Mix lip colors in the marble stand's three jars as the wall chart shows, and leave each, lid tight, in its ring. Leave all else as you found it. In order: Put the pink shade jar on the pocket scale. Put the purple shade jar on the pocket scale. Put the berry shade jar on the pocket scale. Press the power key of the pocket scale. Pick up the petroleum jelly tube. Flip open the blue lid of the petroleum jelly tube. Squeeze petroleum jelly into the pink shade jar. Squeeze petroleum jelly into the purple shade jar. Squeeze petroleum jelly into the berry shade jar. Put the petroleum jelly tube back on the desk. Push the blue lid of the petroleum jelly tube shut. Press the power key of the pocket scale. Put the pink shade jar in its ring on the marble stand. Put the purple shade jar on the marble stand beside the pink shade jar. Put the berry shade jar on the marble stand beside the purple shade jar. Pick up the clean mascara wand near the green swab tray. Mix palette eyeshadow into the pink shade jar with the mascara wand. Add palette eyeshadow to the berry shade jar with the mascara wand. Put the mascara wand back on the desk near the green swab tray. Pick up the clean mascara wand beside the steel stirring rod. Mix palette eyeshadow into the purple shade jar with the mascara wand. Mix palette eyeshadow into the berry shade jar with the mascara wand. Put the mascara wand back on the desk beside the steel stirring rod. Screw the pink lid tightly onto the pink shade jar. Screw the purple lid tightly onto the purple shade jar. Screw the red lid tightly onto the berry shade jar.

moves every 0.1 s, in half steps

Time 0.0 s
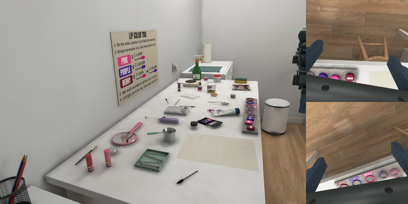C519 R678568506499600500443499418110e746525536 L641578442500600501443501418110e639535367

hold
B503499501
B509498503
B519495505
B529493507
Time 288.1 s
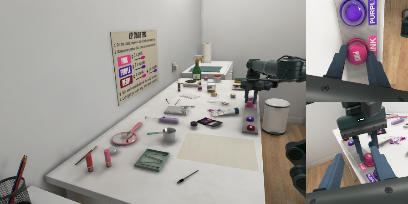C519 R654586551431500428428500569046e759591624 L633606535500600500567500426033e632544460

L499516496497594499500
L499516496499596498500
L498516497499596498500
L498516497498594501500
L499516498498594501500
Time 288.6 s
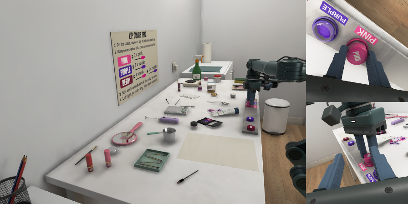C519 R654586551431500428428500569046e759591624 L633606535500600500486500401033e632545459

L499516498498596501500
L499516498497594499500
L499516498497594499500
L499514498500596500500
L499514498500592500500
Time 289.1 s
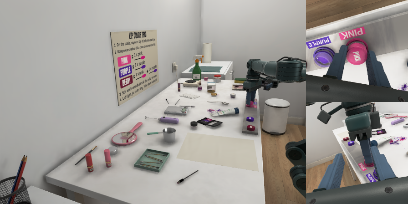C519 R654586551431500428428500569046e759591624 L633606535500600500415500447033e632545459

L499514498500564500500
L499514498497528499500
hold
hold
R496502498 L499504498500500500500
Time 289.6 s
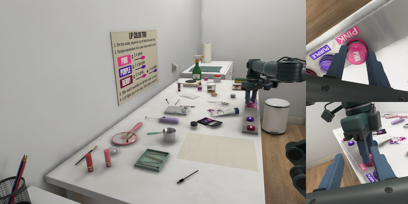C519 R654586551431500428428500569046e759591624 L633606535500600500406499465033e632545460

R492502496 L499494498500494500500
R490500492 L502480499500464500500
R491498489 L502470499500430500500
R489500488 L503470498500404500500
R489502488 L503476498500394500500e501480497
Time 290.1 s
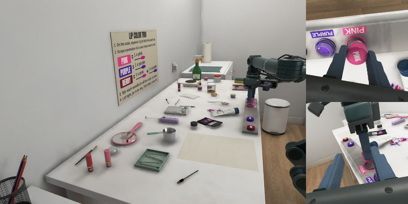C519 R651586548431500428428500569046e756591624 L633600534500600499439499421033e632543459

R491500489e482492502 L504478499502390499500e502480499
R491500489 L504478499502388499500
R489502491 L503480498500388500500
R488500489 L504478499500388500500
R488500489 L504478499500388500500
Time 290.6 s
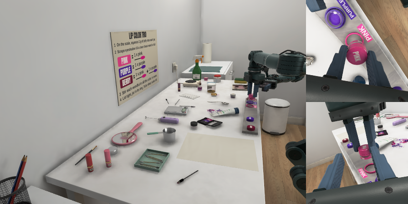C519 R648586546431500428428500569046e751590624 L635594534500600500537499407033e633539459

R488500489 L504478499502388499500
R491502489 L504478499502388499500e502480496
R491500489 L504478499500388500500e503474498
R489500488 L504478499500388500500
R488500489 L503478498500388500500
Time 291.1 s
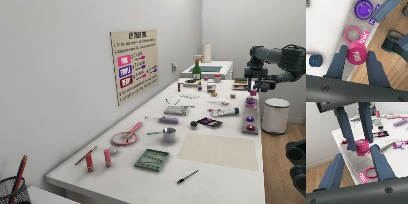C519 R645586542431500428428500569046e746589624 L636588534500600500599500485033e633534458

R489500491 L503478498500388500500
R491500489 L503478501500390500500
R489500488 L503478501500390500500
R491500489 L503478498502392499500
R493500493 L503484498502412499500
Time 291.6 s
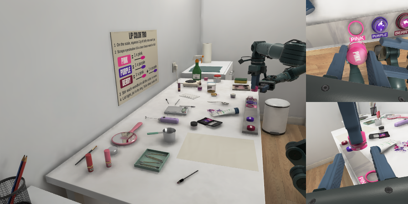C519 R643586540431500428428500569046e742588623 L636583533500600501566499575033e634529457

R494500494 L502488499500438500500
L500494500500468500500
hold
hold
hold
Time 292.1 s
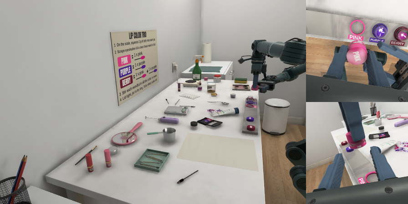C519 R642586539431500428428500569046e740588623 L637581533500600501549499587033e634527457

R478498481501500502497
R458496463
R457496461502502499500
R470498472502502499500
R484500487
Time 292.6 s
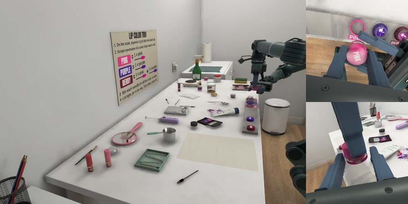C519 R634585531430500428428499570043e727582622 L637582533500600501550499587033e634527457

hold
R500500500
hold
hold
R501500502500500500460
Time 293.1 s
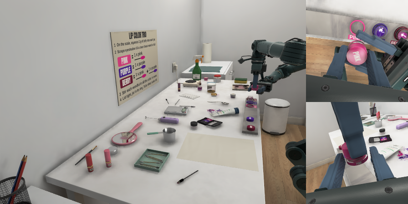C519 R633585531430500429429499570043e726582622 L637582533500600501550499587033e634528457

R501500502500500500460
R500500500500500500460
R500500500500500500466
hold
hold
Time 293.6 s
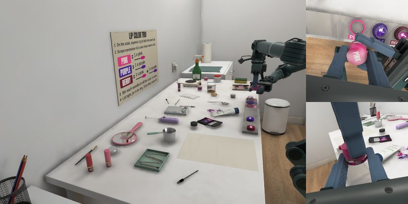C519 R633585531430500429429499570032e727582622 L637581533500600501550499587033e634528457

hold
hold
hold
L500500500500540500500e500498500
L500500500498580501500
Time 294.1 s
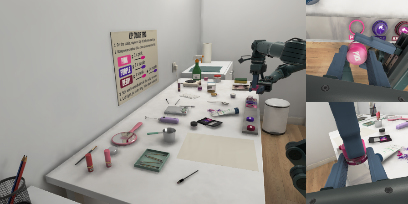C519 R633585531430500429429499570032e727582622 L637581533500600501566499575033e634527457

L500500500498596501500
L500500500500598500500
L500500500500600500500
L500500500500598500500
L500500500500598500500
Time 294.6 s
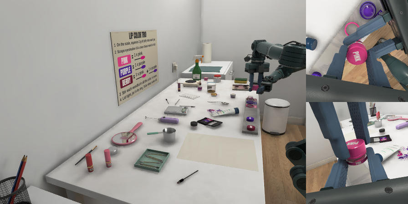C519 R633585531430500429429500570032e727582622 L637582533500600501600500494033e634531458

L500500500500598500500e499504503
L500500500498598501500
L500500500498598501500
L500500500500598500500
L499500498500598500500
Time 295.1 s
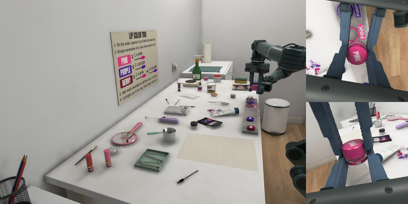C519 R633585531430500429429500570032e727582622 L637582533500600500556500417033e633533458

L499498498498594501500
L500498500498588501500
L500500500497586499500
L500498500497586499500
L500498500500588500500e500500500
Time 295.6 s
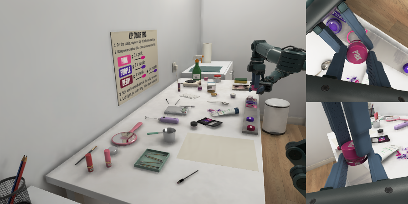C519 R633585532429500430430499571032e726580622 L637582533500600500481500402034e633535459

L501498497500584500500
L501498497500554500500
L501498497497524499500
L501498497497510499500
hold
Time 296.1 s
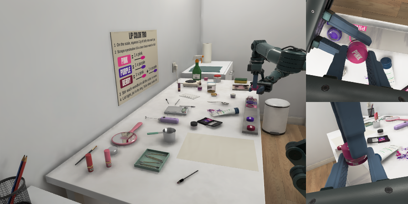C519 R633585532428500430430499572032e726580622 L636582533500600500453500412033e633535459

R500500500500500500500
hold
hold
hold
R500500500500498500515
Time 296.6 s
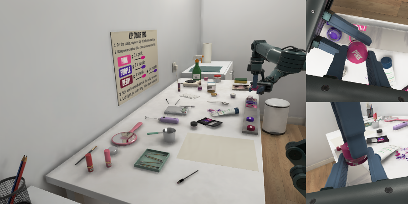C519 R633585532428500431431499572031e725579623 L636582533500600500452500412033e633535459

hold
hold
hold
L501500502500500500500
hold
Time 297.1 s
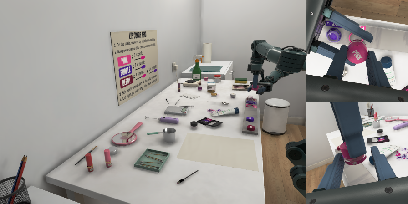C519 R633585532428500430430499572046e726580622 L637581533500600499451499413033e633535459

L500500500
hold
hold
R517498515500494500500
R535498532 L500502500500494500500
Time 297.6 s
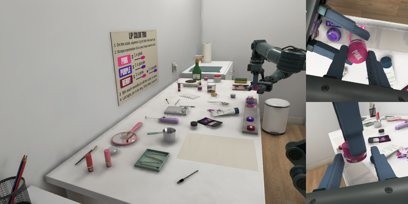C519 R636585534430500429429499570046e728582622 L636582533500600499451500413033e633535459

R548502547 L500504500500462500500
R555498554500500500500 L500512500500424500500
R560500558 L494532502500400500500
R560500558 L487554506501388502500
R547500546 L484568506501384502500
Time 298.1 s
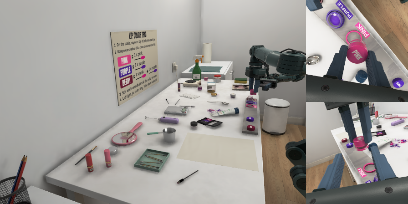C519 R651585548430501429429499570046e753589624 L635590534500600499529499404033e633538459

R531498532 L484570506503386501500
R516498516 L489560502503392501500
L496544501500404500500e499514503
L500530500500424500500e500506500
L500522500500446500500
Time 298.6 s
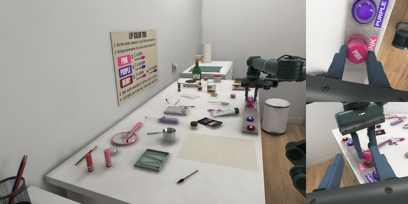C519 R654585551430500428428499570046e759590624 L633603534500600500591500459033e632543459

L500512500500472500500
L500504500500490500500
hold
hold
hold
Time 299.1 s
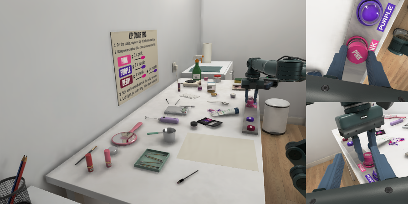C519 R654585551430500428428499570046e759590625 L633604534500600500594500467033e632544459

L500504500
L500508500
L500512500
L500512500
L500510500
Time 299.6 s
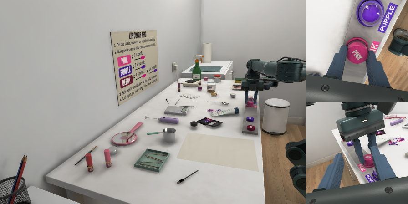C519 R654585551430500428428499570046e759590625 L633606534500600500594500466033e632545459

L500512500
L500500500
hold
hold
hold
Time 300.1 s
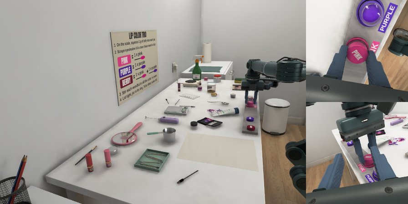C519 R654585551430500428428499570046e759590625 L633606534500600500594500467033e632545459

hold
L500500500500500500511
hold
hold
hold
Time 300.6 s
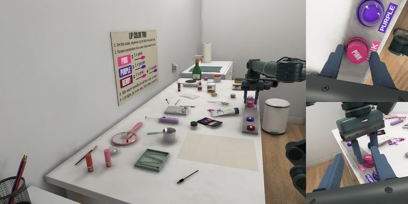C519 R654585551430500428428499570046e759590625 L633606534500600500594500467044e632545459

hold
hold
L500480500
L498462494500494500503
L486454464500470500500
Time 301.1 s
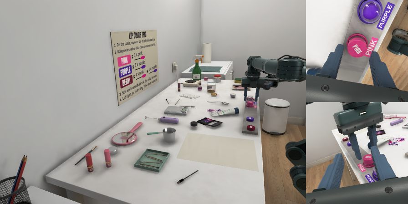C519 R654585551430500428428499570046e759590625 L633601533500600500596500471047e632543459

L472460430500444500500
L462472407500426500500
L459488398500418500500
L459498395500414500500
L458506393500412500500
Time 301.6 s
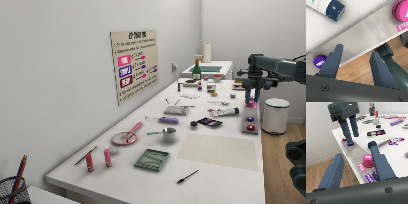C519 R654585551430500428428499570046e759590624 L622596507500600500591500541047e635541435

L457514396500414500500
L460520400499418498500e535504419
L468518420499436498500
L479514447500456500500
L488508472500476500500
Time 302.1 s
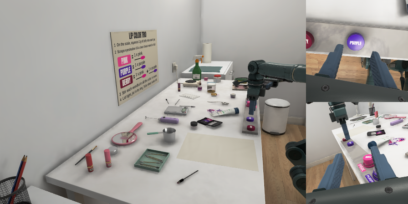C519 R654585551430500428428499570046e759590625 L614600486500600500552500586047e643543417

hold
hold
hold
hold
hold
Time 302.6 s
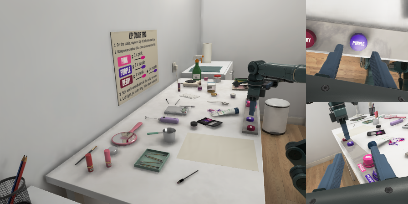C519 R654585551430500428428499570046e759590625 L614600486500600500551500586047e644543417

L496524505498500501497
L493546507
L494550506
L498534501
L500518500
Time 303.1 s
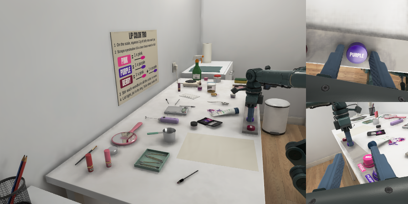C519 R654585551430500428428499570046e759590625 L613610487500600499551501586044e642546418

hold
hold
hold
L500500500500500500460
L500500500500500500460
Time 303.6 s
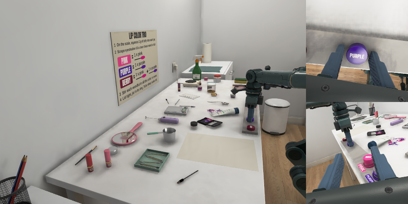C519 R654585551430500428428499570046e759590625 L613610487500600499551501586038e642546418

L500500500500500500460
L500500500500500500466
hold
hold
hold
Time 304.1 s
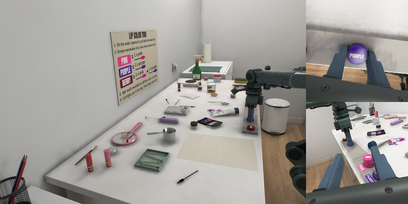C519 R654585551430500428428499570046e759590625 L613610487500600499551501586033e642546418

hold
R502498503502502499500 L501480502
R504494507505504497500 L503458508500496500500
R508492509508506494500 L517448539500476500500
R509492511508508494500 L533450574500454500500
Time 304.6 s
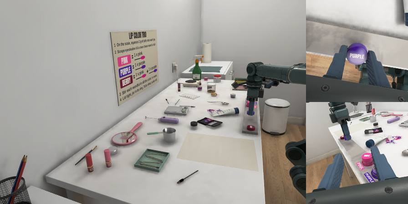C519 R655584553428505431431498572046e759584628 L615602493500600500540500592033e641544420

R512494514508510494500 L544460598500440500500e469476573
R514494517507510496500 L548472608500434500500e470476585
R516496521503512498500 L551482613502430499500
R517500522500512500500 L549488609502432499500
R517500518499510503500 L544490598501440502500
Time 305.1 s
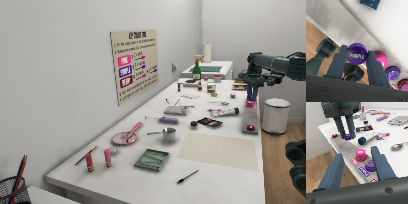C519 R659582558421508439439497579046e761566636 L628595521500600500481500598033e634539444

R516504513498506504500 L538496585501446502500
R512504511495504503500e544556476 L534498576503452501500
R508506504495500503500e545580463 L529500565502460499500
R507508510495502503500e546588453 L524502554500466500500
R507510514e542572455 L522504548500468500500
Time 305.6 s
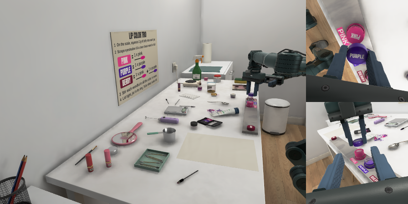C519 R662584560419504441441498581046e772581628 L636595539500600500445500583033e633538463

R508508512497502502500e532546465 L522502548500470500500
R507506507495500503500 L520502549500470500500
R507508507494500502500 L522506551500470500500
R506506506497500502500 L518506538503476501500
R502502503 L509504518
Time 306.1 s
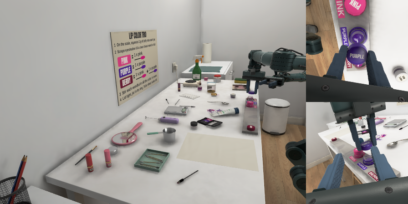C519 R664586562419500441441500581046e779591620 L642596551499600500426500567033e635538476

R500500500498500501500
L500500500500500500500
hold
hold
L492516491499482498500
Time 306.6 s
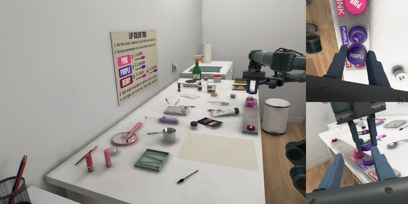C519 R664586562419500441441500581046e779592619 L642597551500600500425500566033e635538476

L484532484499466498500
L487534487500474500500
L497526495500490500500
L502514499500498500500
hold
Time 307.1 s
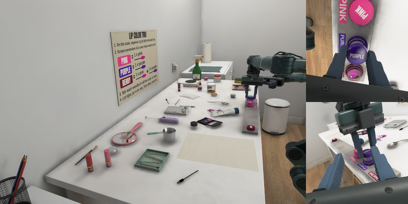C519 R664586562419500441441500581046e779592619 L640603549500600500415500553033e634542474

hold
L500500500
L500506500
L500512500
L498514501
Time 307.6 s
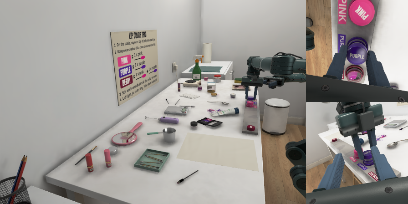C519 R664586562419500441441500581046e779592619 L640605549500600500415500553033e634542474

L498514501500506500500
L500514500500538500500
L500514500500574500500
L500516500500592500500
L500516500500594500500
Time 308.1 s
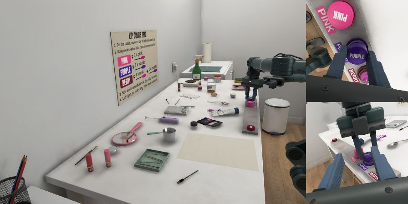C519 R664586562419500441441500581046e779592619 L640606549500600500454500589033e634543474

L500516500500594500500
L500514500500596500500
L500514500500596500500
L500514500500596500500
L500516500500594500500
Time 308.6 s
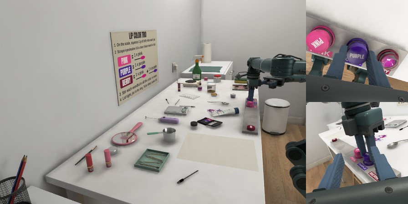C519 R664586562419500441441500581046e779592619 L640606549499600500539500592033e634544474

L500514500500596500500
L500514500499596498500
L500514500499596498500
L500514500500596500500
L500516500500594500500
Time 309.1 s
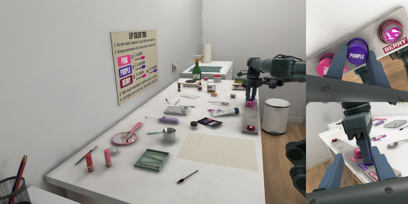C519 R664586562419500441441500581046e779592619 L640606549499600500595500530033e634545474

L500516500500594500500
L500516500500596500500
L500516500499596498500
L501516502497596499500
L501516502498594501500
